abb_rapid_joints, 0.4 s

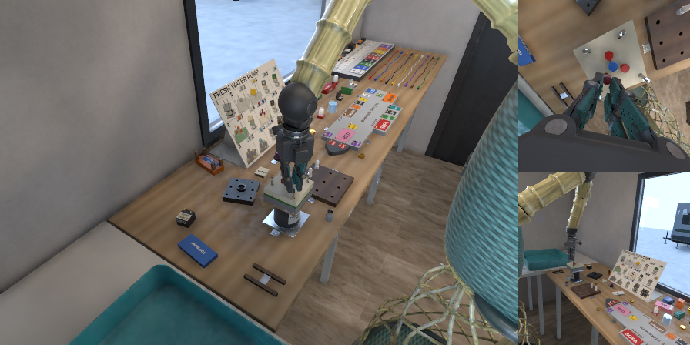R joints 128 2 48 117 -61 -43 122, 544 117 190, -1 -1 -100, -58 -82 1, 14. Torso joints 713. Base. Camera 193 676 744, 50 -60 -63, -77 -64 0
MoveAbsJ [128.1,2.4,47.5,117.0,-61.3,-43.0,121.7], vmax, fine, tool0;
g_MoveTo 13.5;
Set_torso [713.1];
Set_base [0.0,0.0,0.0];

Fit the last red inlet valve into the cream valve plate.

MoveAbsJ [127.5,1.8,46.7,116.9,-62.3,-41.8,122.5], vmax, fine, tool0;
g_MoveTo 7.7;
